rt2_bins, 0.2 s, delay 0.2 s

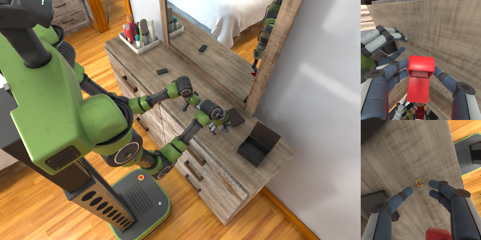R 581 -219 1017, 0 0 -100, -94 35 0, 32, tips 0 -25 146, 12 24 147, -12 24 147. L 585 -101 1055, 34 -61 -71, 9 78 -63, 45, tips 0 30 145, 12 -32 147, -12 -32 147. Camera 46 -589 2055, 33 45 -83, 78 -63 -2

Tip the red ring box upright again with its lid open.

0 128 128 128 128 129 128 191 128 128 128 128 128 128 128 128 128 126 139 121 146 105 90 194 128 128 128 128 128 128 128 128 128
